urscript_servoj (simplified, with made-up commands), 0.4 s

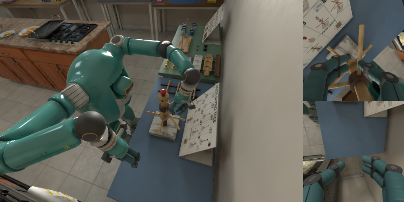R joints 133 108 -102 116 109 -92 33, 367 -401 379, 18 1 -98, 98 0 18, 34, tips 0 -26 146, 12 25 146, -12 25 147. L joints 102 20 -66 59 -76 95 -75, 479 -74 264, -21 -16 -96, -70 -66 26, 17, tips 0 17 145, 12 -16 147, -12 -16 146. Torso joints 478. Base. Camera 549 -512 902, -27 58 -77, 95 31 -10
right: servoj([2.3160, 1.8937, -1.7853, 2.0280, 1.8970, -1.5984, 0.5723])
right: rq_move(187)
right: set_thumb([0.000, -0.026, 0.146])
right: set_index([0.012, 0.025, 0.146])
right: set_middle([-0.012, 0.025, 0.147])
left: servoj([1.7771, 0.3557, -1.1555, 1.0373, -1.3245, 1.6664, -1.3122])
left: rq_move(221)
left: set_thumb([0.000, 0.017, 0.145])
left: set_index([0.012, -0.016, 0.147])
left: set_middle([-0.012, -0.016, 0.146])
set_torso([0.478])
set_base([0.000, 0.000, 0.0000])

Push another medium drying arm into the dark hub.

right: rq_move(188)
right: set_index([0.012, 0.024, 0.146])
right: set_middle([-0.012, 0.024, 0.147])
left: servoj([1.7198, 0.5882, -1.1474, 1.1899, -1.3340, 1.7605, -1.5802])
left: rq_move(218)
left: set_thumb([0.000, 0.018, 0.145])
left: set_index([0.012, -0.016, 0.146])
left: set_middle([-0.012, -0.017, 0.146])
set_base([0.000, 0.000, 0.0001])
